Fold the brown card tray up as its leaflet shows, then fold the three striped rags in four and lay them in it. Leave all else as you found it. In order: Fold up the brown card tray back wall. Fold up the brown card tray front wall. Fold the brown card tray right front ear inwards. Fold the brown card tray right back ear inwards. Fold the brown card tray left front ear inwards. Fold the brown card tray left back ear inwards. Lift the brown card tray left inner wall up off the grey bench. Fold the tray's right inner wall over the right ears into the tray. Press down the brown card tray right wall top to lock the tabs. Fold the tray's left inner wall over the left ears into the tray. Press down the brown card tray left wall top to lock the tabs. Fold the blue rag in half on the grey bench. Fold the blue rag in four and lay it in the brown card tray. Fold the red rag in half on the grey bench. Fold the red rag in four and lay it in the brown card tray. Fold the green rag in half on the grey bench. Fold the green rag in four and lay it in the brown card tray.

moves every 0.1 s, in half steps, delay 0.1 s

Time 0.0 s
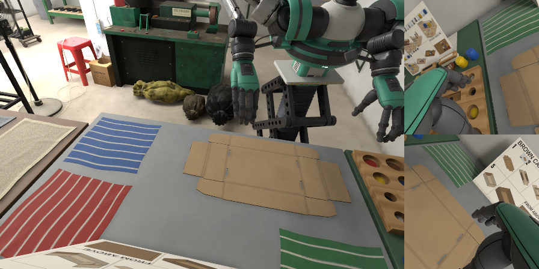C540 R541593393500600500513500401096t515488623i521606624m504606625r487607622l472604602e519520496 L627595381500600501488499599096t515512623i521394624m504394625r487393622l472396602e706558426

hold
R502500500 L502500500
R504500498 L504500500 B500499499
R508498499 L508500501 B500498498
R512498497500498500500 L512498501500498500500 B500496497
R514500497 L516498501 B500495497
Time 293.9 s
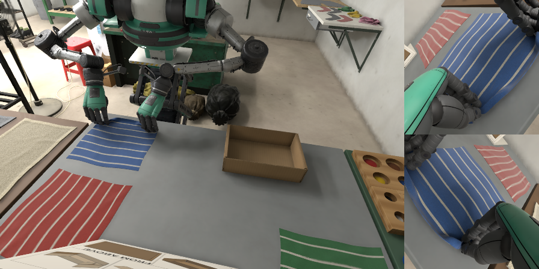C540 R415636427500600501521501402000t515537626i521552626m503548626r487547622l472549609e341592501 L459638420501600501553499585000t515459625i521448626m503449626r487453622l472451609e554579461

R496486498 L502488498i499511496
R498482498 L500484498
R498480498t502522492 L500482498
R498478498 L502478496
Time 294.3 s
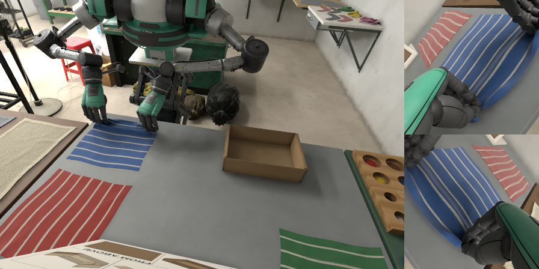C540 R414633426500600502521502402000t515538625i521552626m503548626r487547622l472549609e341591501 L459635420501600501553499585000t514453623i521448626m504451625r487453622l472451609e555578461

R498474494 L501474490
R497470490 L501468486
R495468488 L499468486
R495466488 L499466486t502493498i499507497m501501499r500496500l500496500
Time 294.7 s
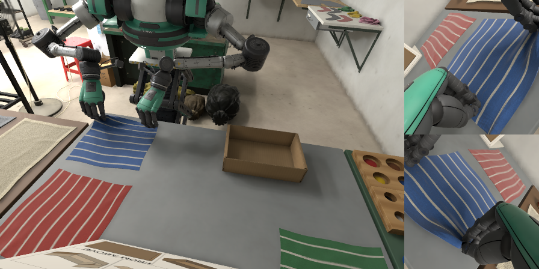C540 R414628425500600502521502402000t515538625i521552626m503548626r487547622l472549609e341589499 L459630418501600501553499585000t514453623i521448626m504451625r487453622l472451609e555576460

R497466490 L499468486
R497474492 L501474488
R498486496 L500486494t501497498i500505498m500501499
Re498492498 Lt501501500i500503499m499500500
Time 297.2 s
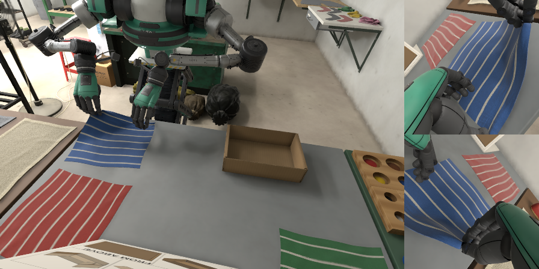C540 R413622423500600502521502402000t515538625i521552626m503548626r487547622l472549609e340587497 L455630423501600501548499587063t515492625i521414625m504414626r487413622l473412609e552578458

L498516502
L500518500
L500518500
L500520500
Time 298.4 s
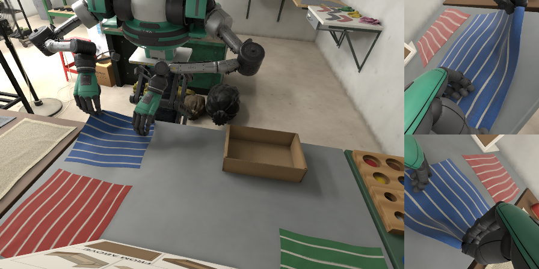C540 R413622423500600502521502402000t515538625i521552626m503548626r487547622l472549609e340587497 L455638423501600501548499587063t515492625i521414625m504415625r487413622l473412609e551581459

hold
Lt500496499i500506500m500505500r500504500l500506500
L500504500
L500504498t500495500r500505500l499505500
L500504498t500495500i500505500m500505500r500505500l499505500
L500504498t500495500i500505500r500505500l500506500
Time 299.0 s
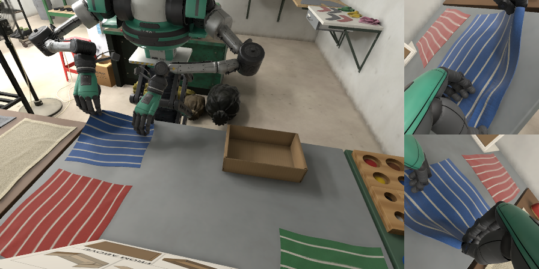C540 R413622423500600502521502402000t515538625i521552626m503548626r487547622l472549609e340587497 L455638423500600501549499587054t515488624i521419625m504419625r487418622l473418609e551581459

Li500505500m500504500r500505500l500506500
L500504498t500495500i500505500m500504500r500505500l500506500
L500504498m500504500r500506500l500506500
L500504498t500496500i500504500m500504500r500506500l500506500
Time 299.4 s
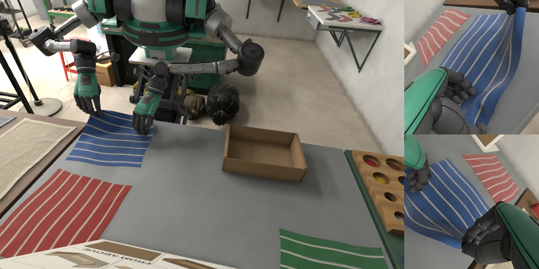C540 R413622423500600502521502402000t515538625i521552626m503548626r487547622l472549609e340587497 L454638422500600501549499587044t515484624i521424625m504424625r487424622l472425609e551581459

L500504498t500496500i500504500m500504500r500506500l500505500
L500504498t500496500i500504500m500504500r500506500l500505500
L500504498t500496500i500504500m500504500r500506500l500505500
L500504498t501496500i500504500m500504500r500506500l500505500
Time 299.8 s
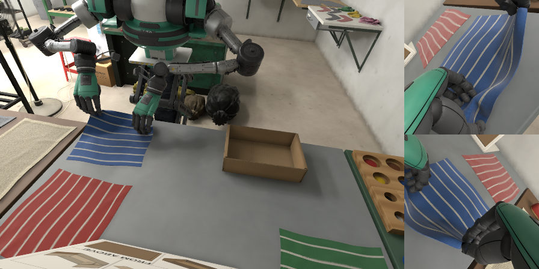C540 R413622423500600502521502402000t515538625i521552626m503548626r487547622l472549609e340587497 L454638422500600501548499587036t514480624i521428625m504429625r487432622l473432609e550581459

Lt501496500i500504500m500504500r500506500l500505500
L500504498t500496500i500504500m500504500r500506500l500505500
Lt500496500i500504500m500504500r500506500l500505500
L498504498t500496500i500504500m500504500r500506500l500505500
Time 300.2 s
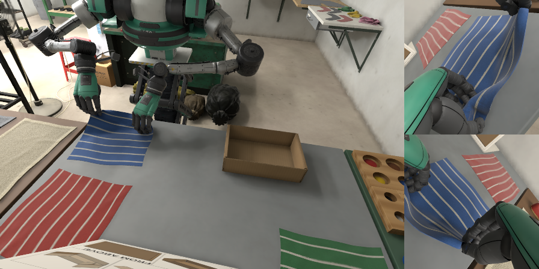C540 R413622423500600502521502402000t515538625i521552626m503548626r487547622l472549609e340587497 L454638421500600501548499587029t515476624i521432625m504433625r487438622l473438609e550581459

Lt500496500i500504500m500504500r500506499l500505500
L498506498t500496500i500504500m500504500r500506499l500505500
Lt500495500i500504500m500504500r500506500l500505500
L500504498t500495500i500504500m500504500r500505500l500505500
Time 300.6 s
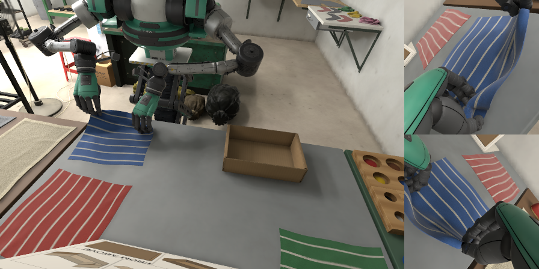C540 R413622423500600502521502402000t515538625i521552626m503548626r487547622l472549609e340587497 L454638420500600501549499587019t515472624i521437625m504439625r487447621l473444609e550581458

L500506498t501495500i500504500m500504500r500505500l500505500
Lt501495500i500504500m500504500r500504500l500504500
L500506498t500495500i500504500m500504500l500503500
Lt500495500i500504500m500504500
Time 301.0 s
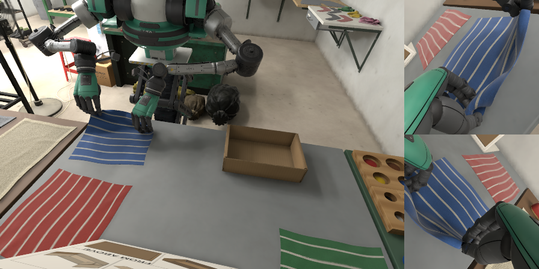C540 R413622423500600502521502402000t515538625i521552626m503548626r487547622l472549609e340587497 L453638420500600501549499587010t515467624i521441625m504443625r487452622l472450609e549581458

Lt500495500i500504500m500504500
Lt500495500i500504500m500504500
Lt500494500i500504500m500505500
Lt500493500i500505500m500505500
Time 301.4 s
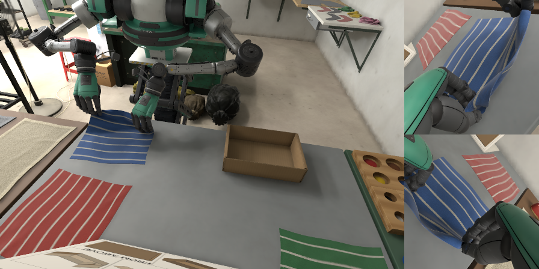C540 R413622423500600502521502402000t515538625i521552626m503548626r487547622l472549609e340587497 L453638420501600501549499587002t515463625i521446625m504447625r487453622l472451609e549581458

Lt500497500i500505500m500506500
Lt500498499i500506499
Lt500491498i499503499m500503499
Lt501485496i499505498m500503498
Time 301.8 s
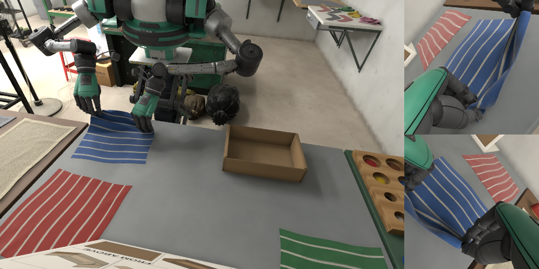C540 R413622423500600502521502402000t515538625i521552626m503548626r487547622l472549609e340587497 L453638420501600501549499587000t515464626i522449626m504451626r487453622l473451609e549581458

Lt501481495i499506498m500503498
hold
Li499508497
Lm501505498
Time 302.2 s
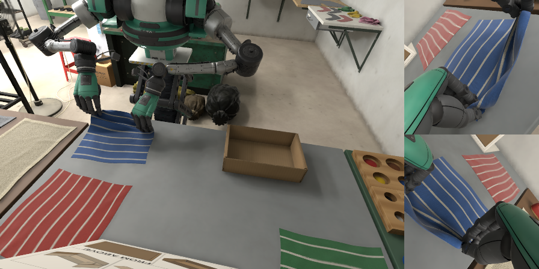C540 R413622423500600502521502402000t515538625i521552626m503548626r487547622l472549609e340587497 L453638420501600501549499587000t515462626i522448626m503450626r487453622l473451609e549581458

L502506500t501482494i499509496
Rt502521492 L502502500t502480493i499511496m501506497
Rm502494497 L502494498t502479493
Rt502520493i499488496 L502488498i498511496
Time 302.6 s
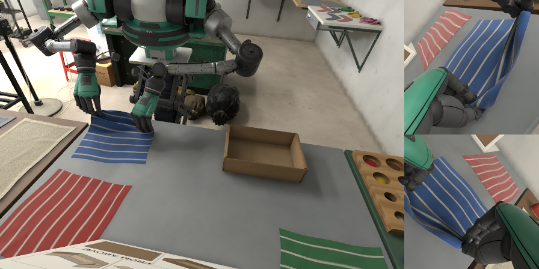C540 R413622423500600502521502402000t515538625i521552626m503548626r487547622l472549609e340587497 L453638420501600501549499587000t515461626i522447626m504450626r487453622l473451609e549581458

L502482498
L502480498
L500480498
R500496496502500500500 L500478494502500498500
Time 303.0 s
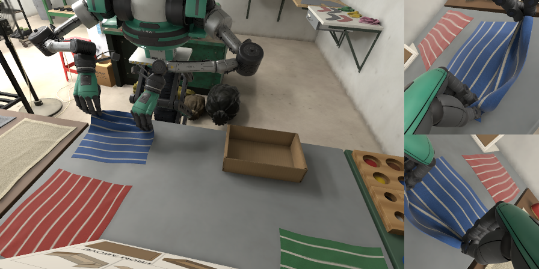C540 R413622423500600502521502402000t515538625i521552626m505549627r487547622l472549609e340587497 L454634419501600501548499588000t515461626i521447626m503449627r487453622l473451609e550580457

R499492490504502500500 L501474490504500498500
R499490488504502500500i499489496 L501470484504502498500e497480488
R497490488504502502500 L501470484504502498500
R497490488504502502500 L501472484504502496500
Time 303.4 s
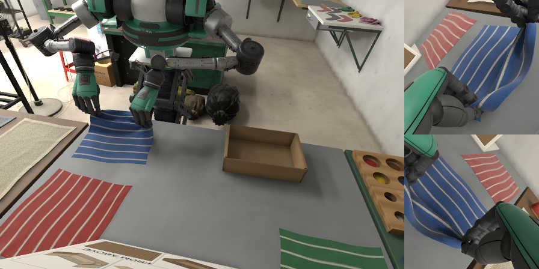C540 R413621421499600504520504402000t515538625i521552626m505549627r487547622l472549609e342587495 L454629417502600503549496587000t515461626i521447626m503449627r487453622l473451609e549577455

R497488486506502500500t501520493 L501472484506502496500
R497490482508500501500 L501476478506500496500
R496490476508500503500 L500484474506500496500
R496490472508500503500 L498490472508500497500
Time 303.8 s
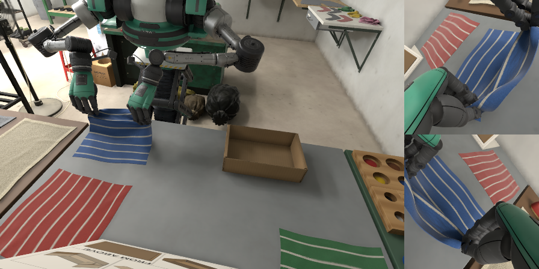C540 R412619418499600508520509402000t515538626i521552626m505549627r487547622l472549609e344586491 L454624413504600508549491587000t515461626i521447626m503449627r487453622l473451609e547575453

R496490472510500503500 L500490472508500495500
R494488472510500503500 L500488472508500495500
R496490474510500503500 L500488474508500495500
R497492482 L499492482
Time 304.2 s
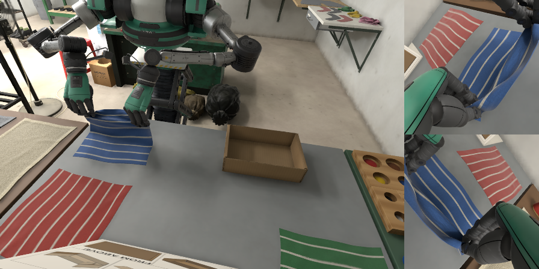C540 R411617412497599515520516403000t515538626i521552626m505549627r487547622l472549609e348584485 L454622408508599513549485586000t515461626i521447626m503449627r487453622l473451609e543573450

L501496492
hold
hold
hold
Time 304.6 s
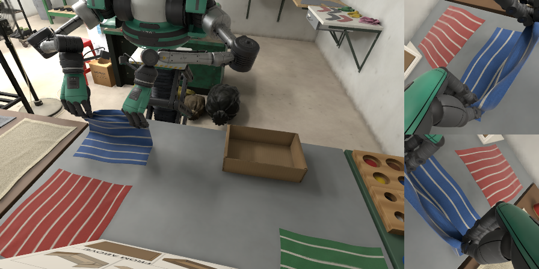C540 R411616411497598517520517403000t515538626i521552626m505549627r487547622l472549609e348584484 L454621406509598515549483586000t515461626i521447626m503449627r487453622l473451609e542573450

hold
R499506484506500500500 L503506488504502498500
R498512470510502503500 L506510476508502495500
R499514460512502503500 L506512468513502493500
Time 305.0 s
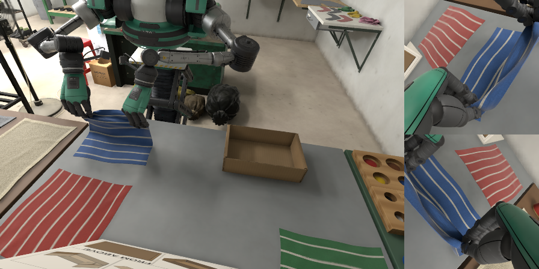C540 R411617409496598519519520404000t515538626i521552626m505549627r487547622l472549609e350584482 L454622405510598517549481585000t515461626i521447626m503449627r487453622l473451609e541573449

R499514460512500503500 L506514468513502493500
R499514460512500503500 L506514468512502495500
R499514462512500503500 L506514470510500495500
R498518468510500503500 L506516472508500495500
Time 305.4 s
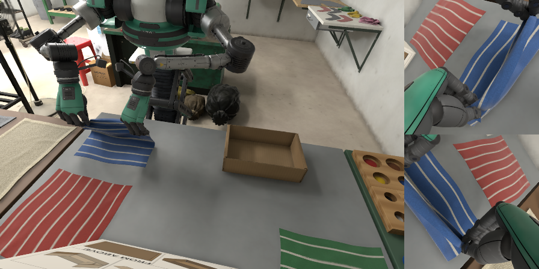C540 R411620401495596528519529406000t515538626i521552626m505549627r487547622l472549609e357583475 L456625399514596525549471582000t515461626i521447626m503449627r487453622l473451609e536573446

R498526474508498503500 L506520476506502494500
R497530478508498503500 L503522480506502494500e479498491
R497530478508500503500 L503524480506502494500e479498491
R498528476508500503500 L503524480506500494500
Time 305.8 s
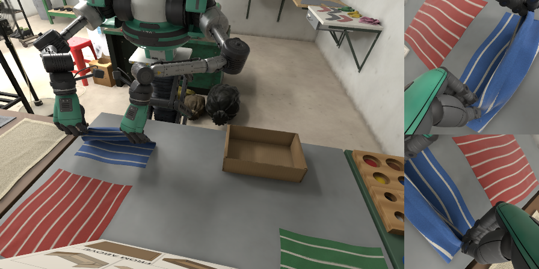C540 R410625396493593535519536409000t515538626i521552626m505549627r487547622l472549609e363583471 L457629394518594530549465580000t515461626i521447626m503449627r487453622l473451609e531573444

R498530476508498503500 L503524478506500496500
R498530476506498502500 L503524480508502497500
R497528480506500502500 L505522482506502496500
R497518488504500502500 L505514488504500496500
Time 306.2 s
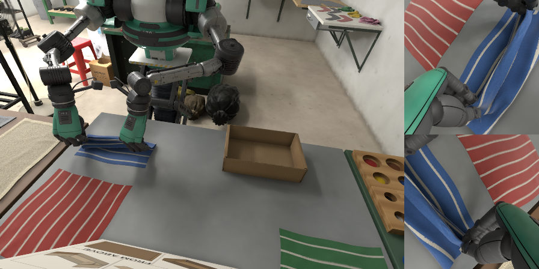C540 R411632392492591540519541411000t515538625i521552626m505549627r487547622l472549609e370582467 L457634390521591535548459577000t515460626i522447626m503449627r487453622l473451609e526574443

hold
hold
hold
R498498500t501516494i499492497m499496497r500502500l500502500 Lt502484494i499509496m501505497r500498500l499498500
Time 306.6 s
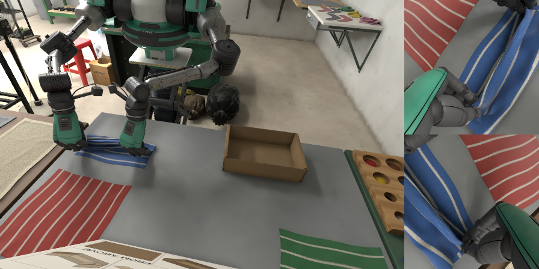C540 R411633391491591541519542412000t515538625i521552626m505549627r487547622l472549609e371582467 L457635389522591536548458577000t515460626i522447626m503449627r487453622l473451609e525575443

R498496500t500504497i500502500m499506499r499510501l499507501 L504498500t501496498i499499499m500496499r499490501l498492501
R496494500t500491499i500514500m499514500r499515501l499518501 L504496498t500510499i499487500m501490498r500485500l499482501
Rt500486499i500514499m500517500r500518501l500519500 Lt500516499i499485500m500486499r500484500l500480500
R498494502t500485500i500517499m501512499r501511499l501512499 L502496500t500517499i500486499m500486499r501490499l501487499
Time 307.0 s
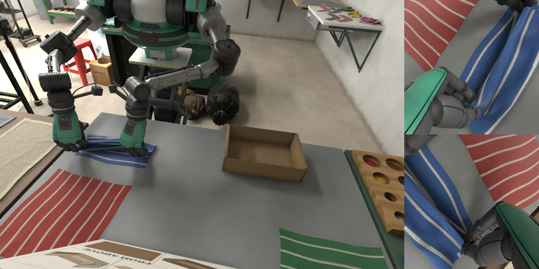C540 R410633390491591541519542411006t515536624i521557627m504557626r487558623l471561611e370582467 L458634389522591536548458577006t515463625i521440626m504443625r487442622l471439610e525574443

Rt500492500i500510499m500509499r501509499l501506499 L500496500t500510500i500493499r500491500l501493499
R502494500i500505500m500505500l501504499 L500494500t500503500i500498499m500495500r500494500
R500494500l500503500e496490500 L500492498
R496484498494500498500 L502484496494502504500l500499500
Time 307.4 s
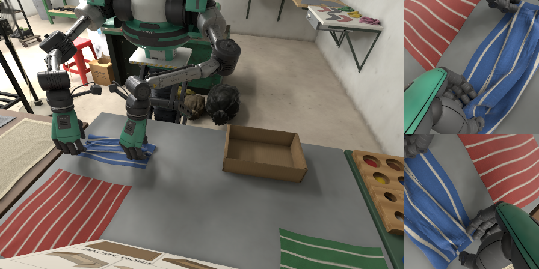C540 R410632391491591541519542411030t515524624i521570625m504569625r488569622l473571609e370581467 L458634389522591536548458577030t515476624i521430625m504431625r487431622l472429609e526574443

R492474497488498497500 L505474492489502507500
R488472497484498497500 L505470490487502509500
R490470497484496497500 L505468488486502507500
R488470495484496495500 L505470488486504507500
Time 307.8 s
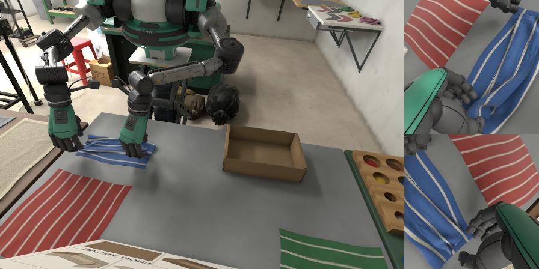C540 R408627390492594533521534408030t515524624i521570625m504569625r488570622l472572609e365580469 L458629387518594529550465579030t515476624i521431625m504431625r487430622l472428609e530573444

R488470495486498495500 L505470488487502509500
R490470495484498495500 L505468490487502509500
R490472497486498497500 L507470490487502509500
R494482500490498497500 L504480494492502505500
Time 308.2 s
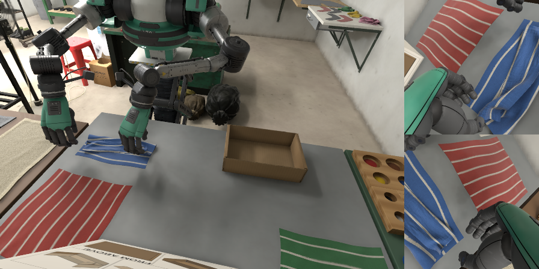C540 R406621388495597523524523406030t515524624i521570625m504569625r488570622l472572609e360580472 L459623384513597520554476581030t515476624i521431625m504431625r487430622l472428609e535572445

R498494500
R500500500500500500500
hold
hold
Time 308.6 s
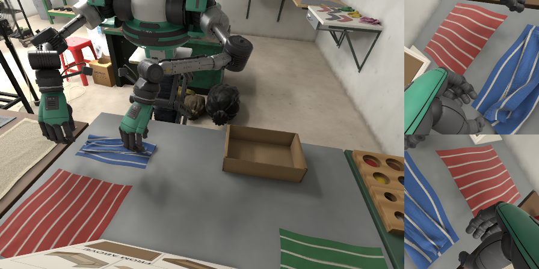C540 R406620388495598520524521405030t515524624i521570625m504569625r488570622l472572609e359580473 L460621383511598517554479581030t515476624i521431625m504431625r487430622l472428609e535571446

R507512513496502500500 L499510510494498504500t500504500i500497500m500497500r500497500l500496500
R514522525490502497500 L497522518487498507500
R520530533488502497500 L496530524485496509500t500503500
R520528533486502497500 L496526524485496509500
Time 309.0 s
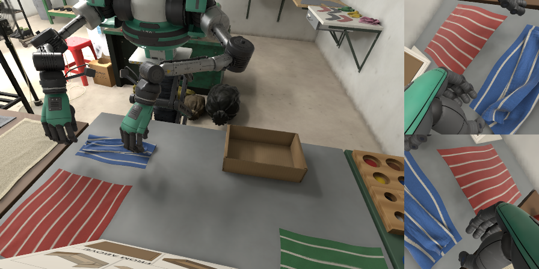C540 R407623391496599516523516404030t515524624i521570625m504569625r488570622l472572609e356584477 L459624385508599512554485583036t515479624i521428625m504428625r487427622l472425609e539574448

R520530533486502495500 L498528524487496509500
R518530531488504495500 L497528522487498509500e525510518
R513526519 L497526516
R506524506498500500500 L500522506
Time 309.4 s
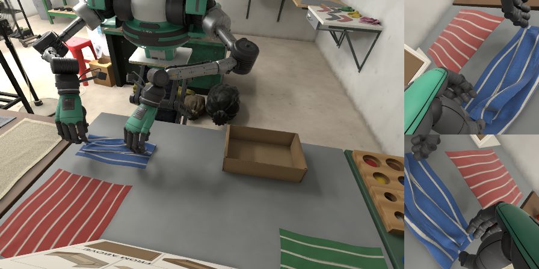C540 R411629396499600507521507403030t515524624i521570625m504569625r488570622l472572609e353589482 L458630389502600503553496585036t515479624i521428625m504428625r487427622l472425609e544576452

R500520500 L500522500
R500522500 L500522498
R500520500 L500520500
R500518500 L500518502
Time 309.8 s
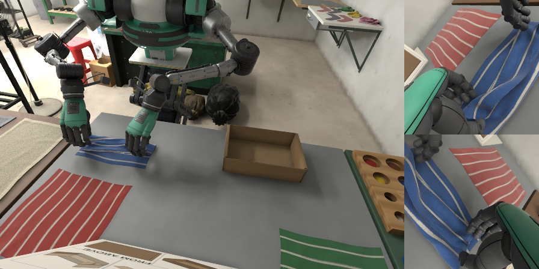C540 R411633397499600507521507403030t515524624i521570625m504569625r488570622l472572609e353590483 L458635390502600503553496585036t515479624i521428625m504428625r487427622l472425609e544578452

R500510500
L500504500
hold
hold
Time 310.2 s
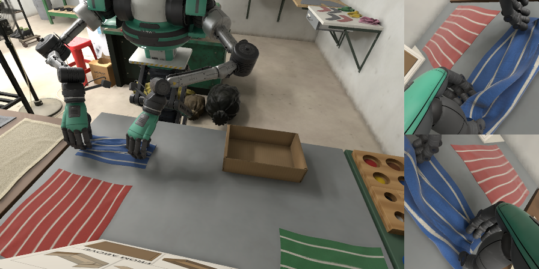C540 R411635397499600507521507403030t515524624i521570625m504569625r488570622l472572609e354591483 L458637390502600503553496585036t515479624i521428625m504428625r487427622l472425609e543579452

hold
Rt500505500i500495500m500495500r500495500l500495500 Lt500494500i500504500m500504500r500506500l500505500
R500500498
R500500496t500505500i500495500m500494500r500495500l500495500 Lt500494500i500504500m500504500r500506500l500505500
R502500496t500504500i500495500m500494500r500495500l500494500 Lt500495500i500504500m500504500r500506500l500505500
R502498496t500504500i500495500m500494500r500495500l500494500 L498498498t500496500i500504500m500504500r500506500l500505500
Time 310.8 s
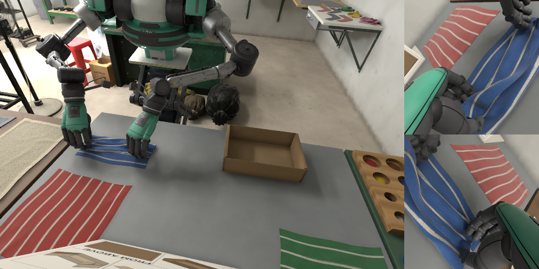C540 R411635396499600507521507403020t515529624i521564625m504564626r488565622l472567609e354591483 L458637390502600503553496585026t515473624i521432625m504432625r487433622l472430609e543579452

R500498496i500495500m500494500r500495500l500494500 Lt500496500i500504500m500504500r500506500l500505500
R500498496t500504500i500495500m500494500r500495500l500494500 Lt500496500i500504500m500504500r500506500l500505500
R500500496t500504500i500495500m500494500r500495500l500494500 Lt500496500i500504500m500504500r500506500l500505500
Rt500504500i500495500m500494500r500495500l500494500 Lt500496500i500504500m500504500r500506500l500505500
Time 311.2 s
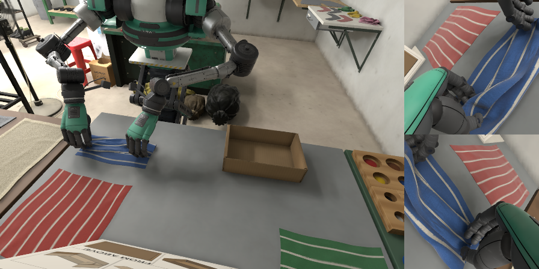C540 R412635395499600507521507403009t515533624i521558626m504556626r488558622l472559610e355591482 L458636389502600503553496585016t515468625i521437625m504437625r487441622l472436609e543579452

R500500496t500504500i500494500m500494500r500495500l500494500 Lt500495500i500505500m500504500r500506500l500505500
Rt500504500i500494500m500494499r500495500l500494500 Lt500495500i500505500m500504500r500506500l500505500
R500500496t499504500i500494499m500495499r500494500l501495500 Lt500495500i500505500m500504500r500506499l500505500
Rt499505500i500493498r500494500 Lt500495500i500505500m500505500r500506499l500505500
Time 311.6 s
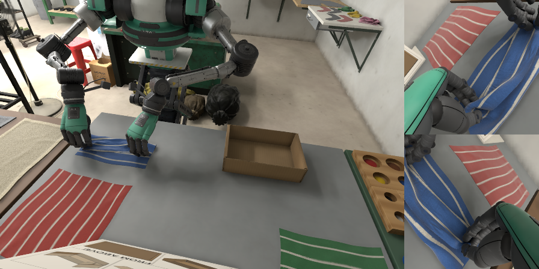C540 R412635394499600507521507403000t516537625i521553626m504549626r488552622l472552610e355591482 L458636389502600503553496585006t515463625i521442625m504442625r487448622l472442609e543579452

Rt500507500 Lt500495500i500505500m500505500l500505500
Rt500508499 Lt500494500i500506500m500505500l500506500
Rt500506498i499499499 Lt500494499i500506499m500505500l500505500
Rt501510497i499496499m501497499 Lt500493499i500508498m500505500
